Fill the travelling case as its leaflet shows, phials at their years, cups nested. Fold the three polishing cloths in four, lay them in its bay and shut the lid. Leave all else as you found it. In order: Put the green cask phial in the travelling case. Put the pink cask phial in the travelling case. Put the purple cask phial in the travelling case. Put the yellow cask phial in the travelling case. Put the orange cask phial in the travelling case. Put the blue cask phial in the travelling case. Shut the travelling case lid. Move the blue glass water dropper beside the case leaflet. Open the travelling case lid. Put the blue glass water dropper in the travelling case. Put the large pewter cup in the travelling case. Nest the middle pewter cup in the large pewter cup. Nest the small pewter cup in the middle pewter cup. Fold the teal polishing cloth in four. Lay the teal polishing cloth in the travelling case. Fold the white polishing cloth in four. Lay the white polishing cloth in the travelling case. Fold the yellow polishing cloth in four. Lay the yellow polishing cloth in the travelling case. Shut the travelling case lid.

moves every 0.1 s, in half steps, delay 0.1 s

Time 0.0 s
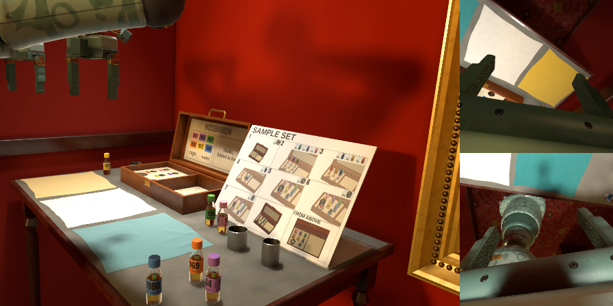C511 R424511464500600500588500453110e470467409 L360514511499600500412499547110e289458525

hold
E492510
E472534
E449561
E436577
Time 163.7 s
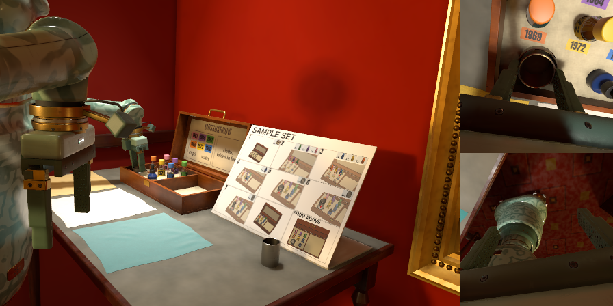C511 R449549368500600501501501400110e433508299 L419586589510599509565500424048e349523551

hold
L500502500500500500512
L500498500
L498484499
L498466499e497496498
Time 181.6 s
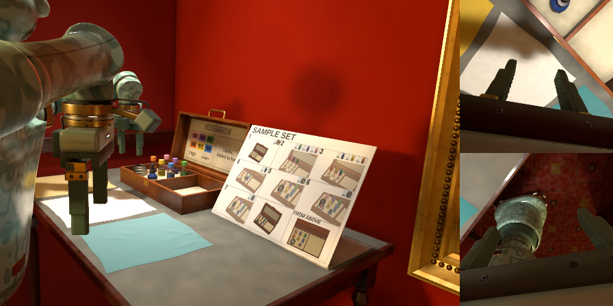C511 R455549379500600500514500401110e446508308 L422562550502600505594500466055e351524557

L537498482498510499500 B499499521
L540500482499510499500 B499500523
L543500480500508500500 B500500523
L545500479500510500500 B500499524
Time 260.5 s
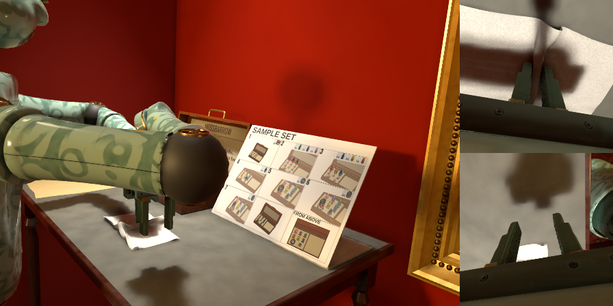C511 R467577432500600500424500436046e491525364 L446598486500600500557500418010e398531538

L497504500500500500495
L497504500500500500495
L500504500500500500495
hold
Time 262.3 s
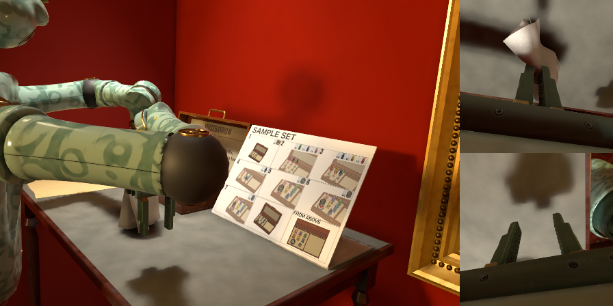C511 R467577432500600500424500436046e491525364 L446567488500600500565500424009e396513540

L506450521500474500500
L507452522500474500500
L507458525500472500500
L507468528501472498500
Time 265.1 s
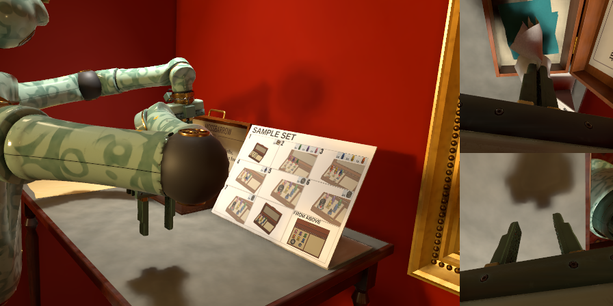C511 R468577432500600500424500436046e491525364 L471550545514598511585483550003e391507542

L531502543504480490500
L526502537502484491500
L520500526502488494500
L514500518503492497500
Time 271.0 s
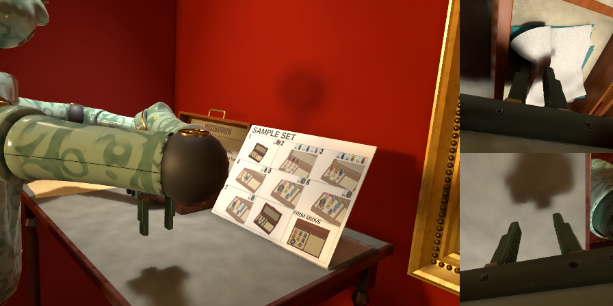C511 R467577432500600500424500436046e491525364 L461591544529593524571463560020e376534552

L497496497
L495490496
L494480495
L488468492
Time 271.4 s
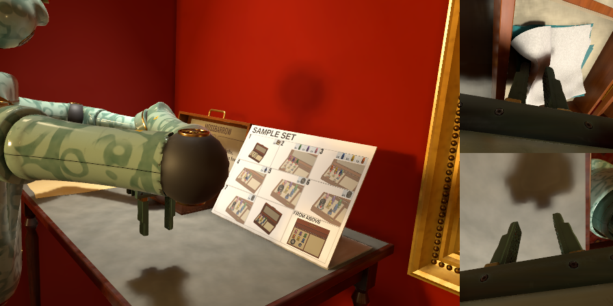C511 R467577433500600500424500436046e491525364 L460589543529593524571463560020e375533552

L485454490
L482442484
L474440485497500503511
L461442493493500508500
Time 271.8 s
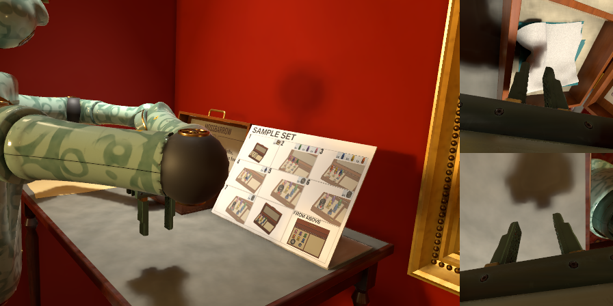C511 R468577433500600500424500436046e491525364 L457580541529593524571463560023e373529554

L451448502489500512514
L442456508487500518500
L443466511486500519510
L450472509485500517500
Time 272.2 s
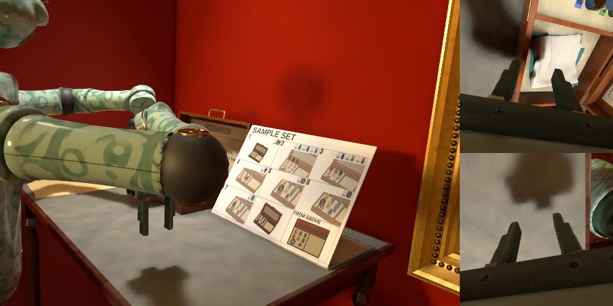C511 R467577432500600500424500436046e491525364 L444568542518597515574477563056e366520556

L459478507489500512504
L469482505492500509500
L482488503495500506500
L493494502
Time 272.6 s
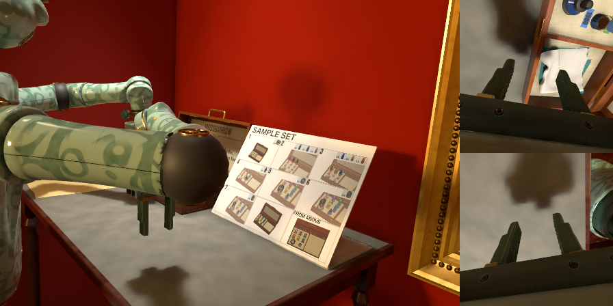C511 R467577432500600500424500436046e491525364 L438565543511599509576486564060e362518557

hold
L498500499
hold
L490502502499500502505
L473506506
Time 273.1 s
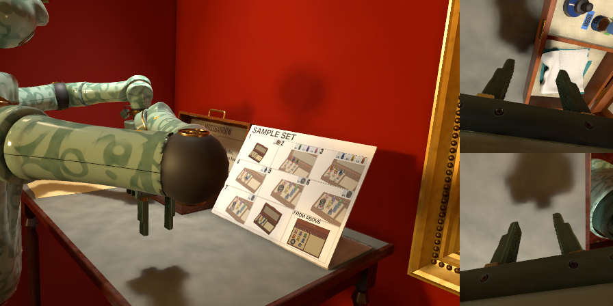C511 R467577432500600500424500436046e491525364 L438565543511599509576486564062e361518557

L453512512497500503509
L436516515497500503500
L419522519498500506511
L406526522496500507500
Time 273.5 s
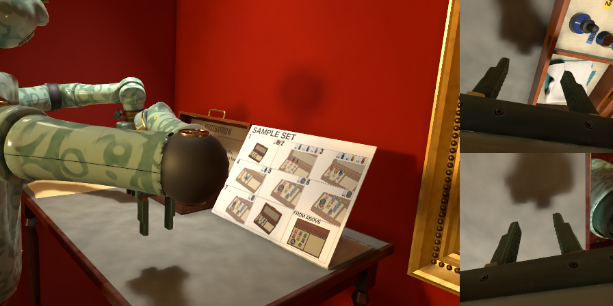C511 R468577433500600500424500435046e491525364 L429567546509599507576488564074e353519559

L399528523493500508512
L395528525493500508500
L395528525493500508511
L399528523493500508500
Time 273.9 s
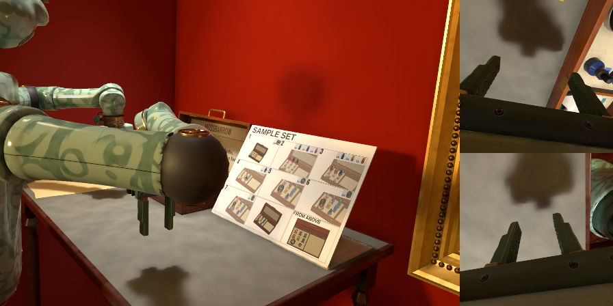C511 R467577433500600500424500436046e491525364 L408573551504600503576494564097e333522558

L401534522496500507500
L405544517
L413552514
L424552511499500502500
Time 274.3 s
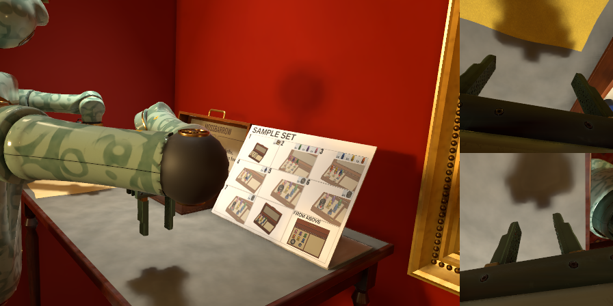C511 R467577433500600500424500436046e491525364 L384582556501600500577499564108e310524551

L444550506
L469550505
L487544502
L497532500
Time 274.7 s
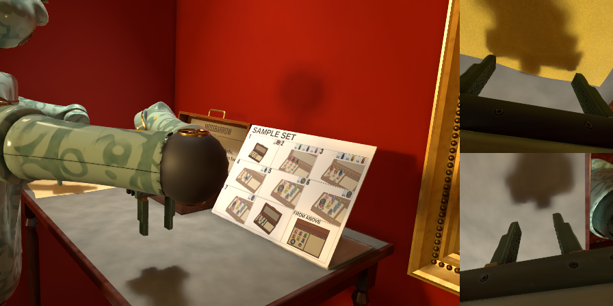C511 R467577432500600500424500436046e491525364 L374594558500600500577500564108e304524548

L500520500
L498514499
L498510499
L500506500
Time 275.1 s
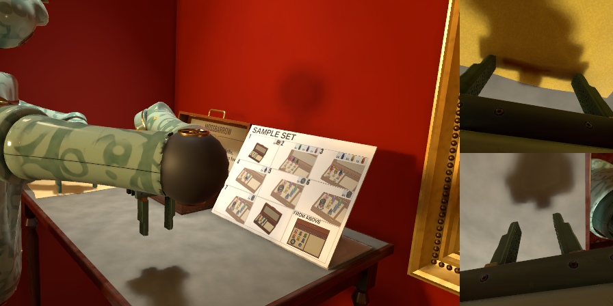C511 R467577432500600500424500436046e491525364 L374598557500600500577500564108e304525548

L500504500
hold
hold
L504504495
L508504491
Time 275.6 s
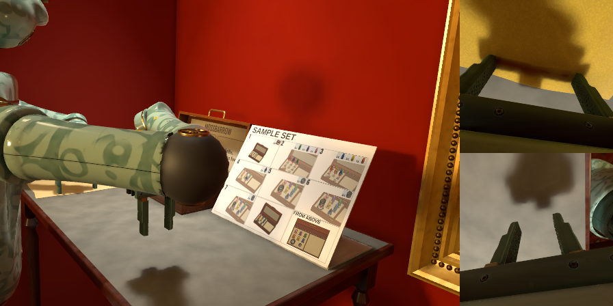C511 R467577432500600500424500436046e491525364 L374598557500600499577501564108e305525548

L513504485
L518504479
L524504473
L528504468
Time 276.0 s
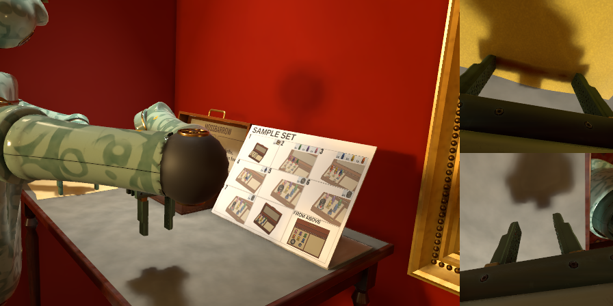C511 R467577432500600500424500436046e491525364 L377598554499600499577501564108e307525549

L530504465
L530504465
L530504465e532500515
L532504464
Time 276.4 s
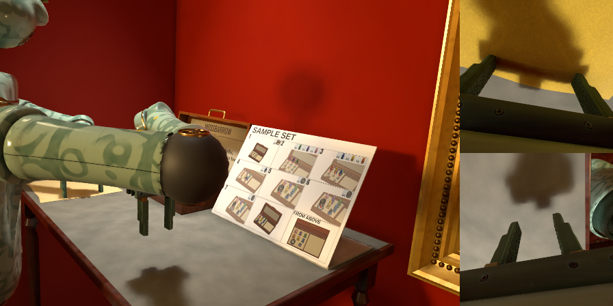C511 R467577432500600500424500436046e491525364 L383598547499600500577501564108e312527552

L533504465
L530504465
L530504465
L530504465
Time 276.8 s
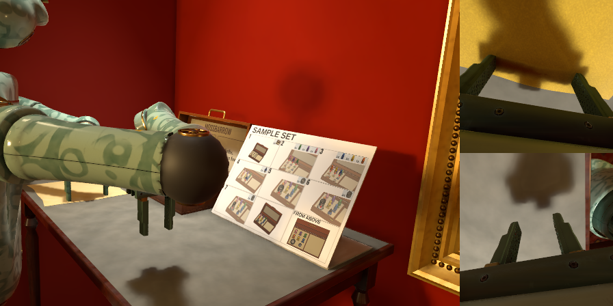C511 R467577432500600500424500436046e491525364 L390598539499600500577501564108e322527556

L528504468
L524504473
L520504477
L514504481
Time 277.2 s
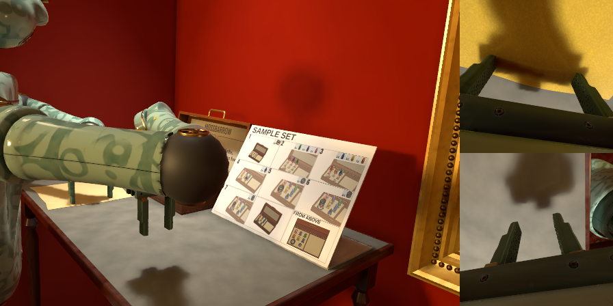C511 R467577432500600500424500436046e491525364 L396598533499600500577501564108e329529557

L508504488
hold
hold
L507504492
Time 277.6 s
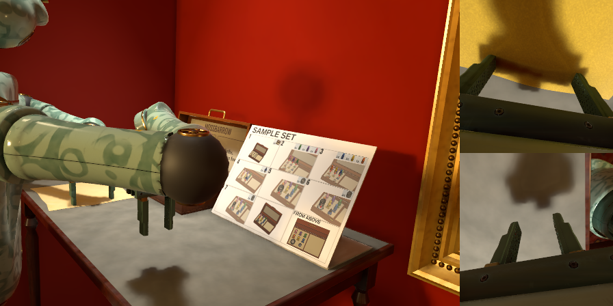C511 R467577432500600500424500436046e491525364 L396598532499600500577501564108e331529558

L515504483
L524504476
L529504470
L534504461
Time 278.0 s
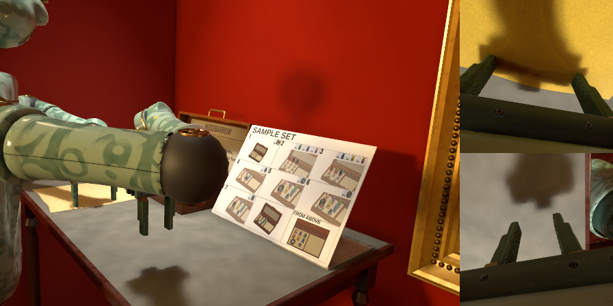C511 R467577432500600500424500436046e491525364 L400598528499600500577501564108e335530558

L538504456
L540504455e564506500
L541504453
L541504453
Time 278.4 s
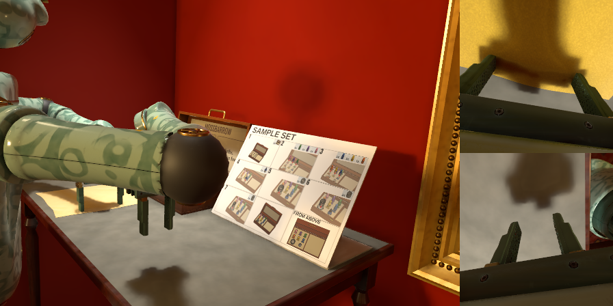C511 R467577432500600500424500436046e491525364 L409598518499600500577501564108e350531559

L541504453
L538504456
L536504459
L532504467
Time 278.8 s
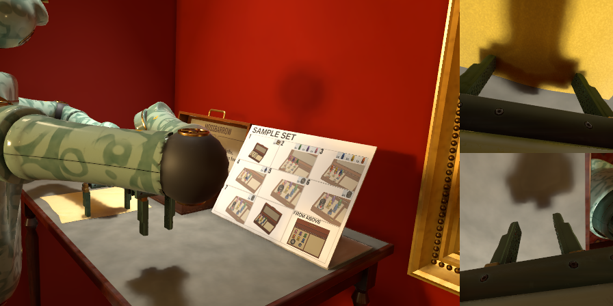C511 R467577432500600500424500436046e491525364 L416598510499600500577501564108e361533557

L525504471
L520504477
L513504485
L507504492
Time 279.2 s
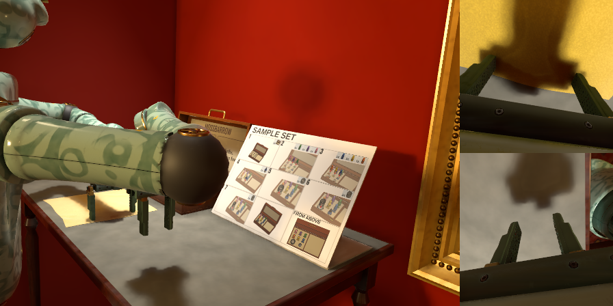C511 R467577432500600500424500435046e491525364 L421598504499600500577500564108e370535554

hold
hold
R492500512 L500494500
R482502527 L499484502
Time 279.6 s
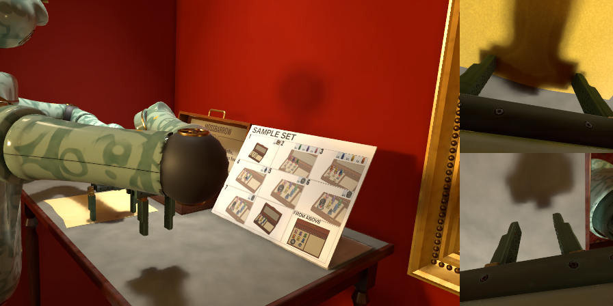C511 R467577433500600500424500436046e491525364 L421598504499600500577501564108e370535554

R472504542 L497468503
R462506555e508518576 L493460508500500500495
R454508571500502500500 L483464520
R445510584 L472472534500500500489
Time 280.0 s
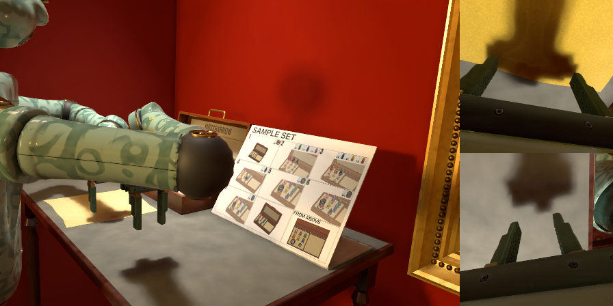C511 R461578443500600500423500436046e492527376 L421592505500600500577500564103e369532555

R441510589 L463484548
R441510589 L455492554500502500490e425482516
R441510589 L454496555e423484512
R439510590503502500500 L454498558500502500489e422488506
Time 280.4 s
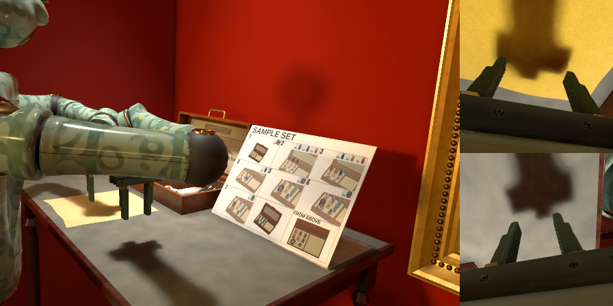C511 R447580465500600499423500436046e489530406 L411589517500600500577500563081e352527559

R441510589 L453498557
R442510590 L453498557502500501490
R442510590502502501500 L455498557502500501500
R442510590 L455498557500502500489
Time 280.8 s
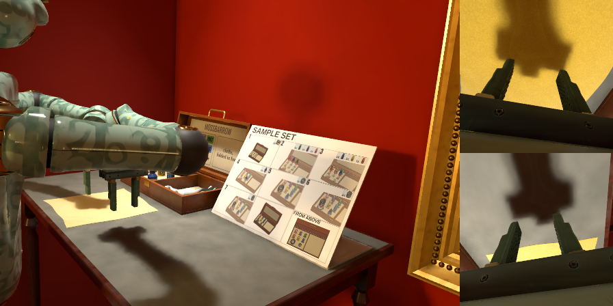C511 R436582482500600499422500437046e481532422 L403589528500600500578500563060e339526559

R442510590e431510578 L455498557
R443510586e428510570 L457500552502502501497
R452520573503502500500e436512555 L464510541
R465530555e449518540 L476524527
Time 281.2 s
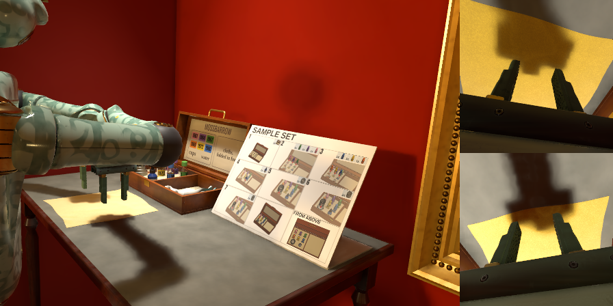C511 R424585501500600499422499438046e467533440 L394589540500600500579500562047e325525557

R484540531 L491532513
R496546510 L497532503
R502540501 L501526498
R500528500 L500518500
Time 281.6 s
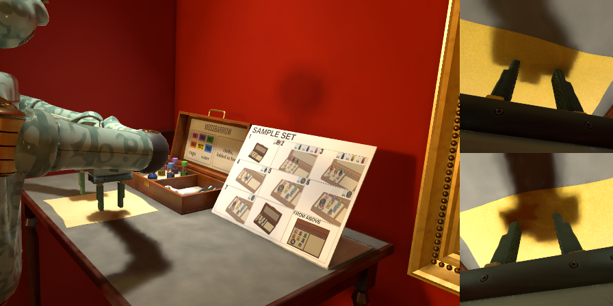C511 R420595506500600500421500438046e459539445 L392596542499600500579501562047e322527556

R500518500 L498512499
R500510500 L498510499
R501508498 L500508500
R501506498 L500506500
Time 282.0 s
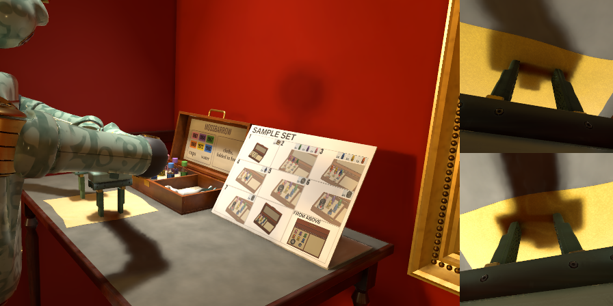C511 R420598506500600500421500438046e458541445 L392598542500600500579500562047e322527556

L498504499500500500497
R500504500 L500504500500500500496
L500504500500500500490
L500504500501500498503
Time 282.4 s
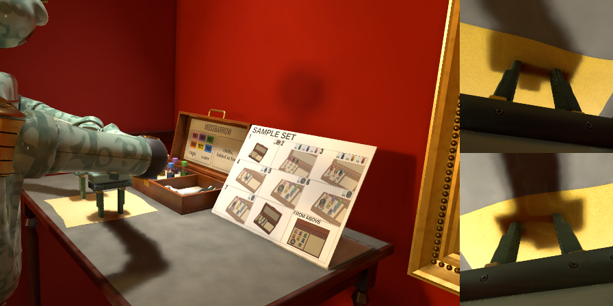C511 R420598506500600500421500438046e458541445 L392598542499600500579501562037e322527556

hold
hold
hold
R500504500500500500493 L498504499500500500494
hold
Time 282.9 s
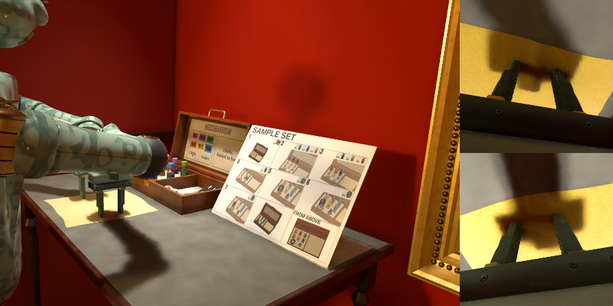C511 R420598506500600500421500438046e458541445 L392598542500600500579500562046e322527556

hold
hold
R501504498500500500495 L500504500500500500495
hold
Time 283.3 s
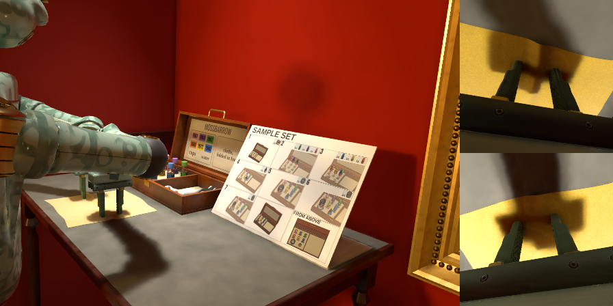C511 R420598506500600500421500438039e458541445 L391598542500600500579500562040e322527556

hold
R500504500500500500495 L500504500501500498495
hold
hold
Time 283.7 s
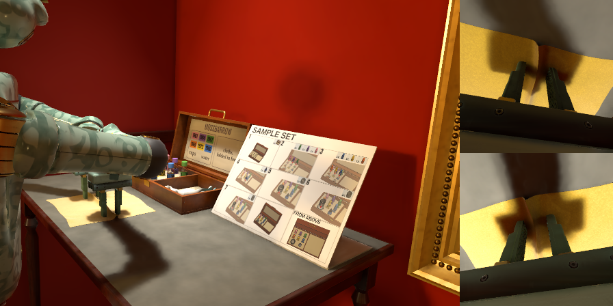C511 R420598506500600501421500438029e458541445 L391598542500600500579500562030e322527556

R500504500500500500495 L500504500500500500495
hold
hold
R501504498500500500495 L500504500498500499494
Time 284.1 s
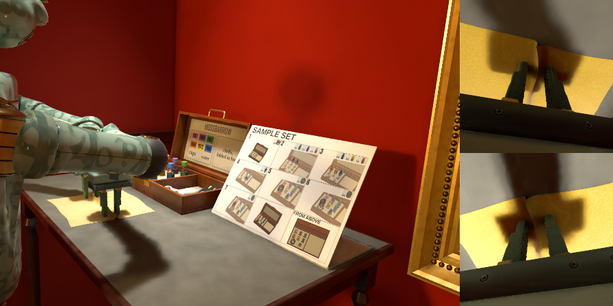C511 R420598506500600501422500438025e458541445 L391598542499600500579500561025e322527556

hold
hold
hold
R500504500497500500495 L500504500501500498495
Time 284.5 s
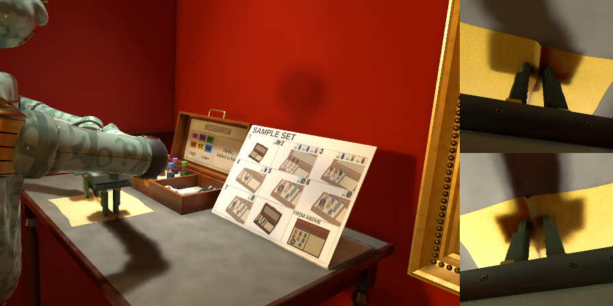C511 R420598506500600501422501438020e459541444 L391598542500600499579501561019e322527556

hold
R500504500500500500500
hold
R500504500500500500492 L500504500500498500493
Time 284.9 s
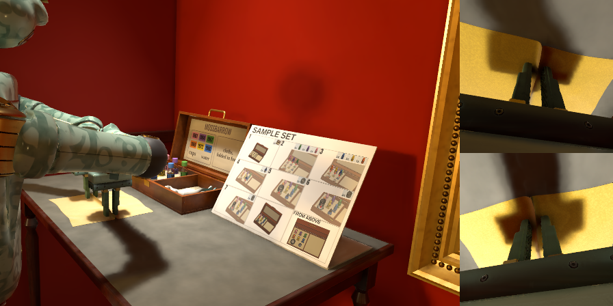C511 R420598506500600500422500438015e458540445 L391598542500600500579500561014e322527556

R500504500500500500492 L500504500500498500493
R501504498500500500495 L500504500500500500495
hold
hold
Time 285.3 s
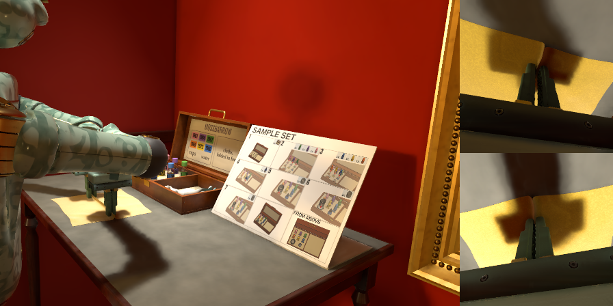C511 R420598506500600500422500438002e458540445 L392598542500600500579500562002e322527556

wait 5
R500492500 L500492500
R502480501 L502480501
R503464500 L503464503
R506454500 L504454501
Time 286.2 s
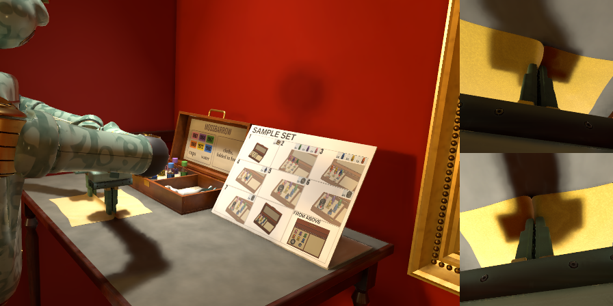C511 R421595507500600500422500438002e459538445 L392596543500600500579500562002e322527556

R513446503 L510446504
R520442507500498500500 L517442505500498500500
R524440506 L523440504e522478506
R527444502498498499500e508466497 L526442501
